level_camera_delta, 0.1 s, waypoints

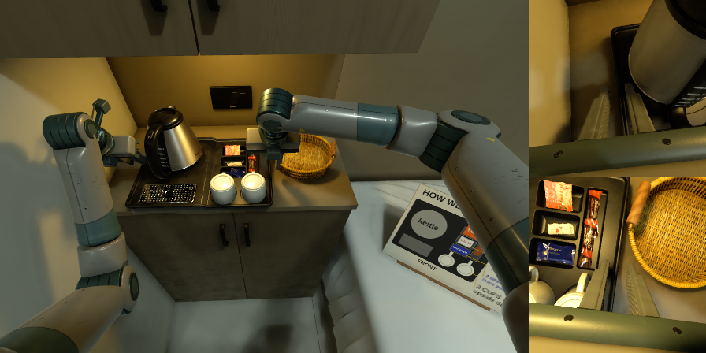R 18 523 529, -1 94 34, 100 0 4, 27. L -384 514 541, -2 83 56, 100 0 4, 25. Base. Head -2 47. Camera 1467, 0 74 68, 100 0 0

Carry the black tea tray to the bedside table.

R500522501 L501522509500500500500 B500500500 E495500
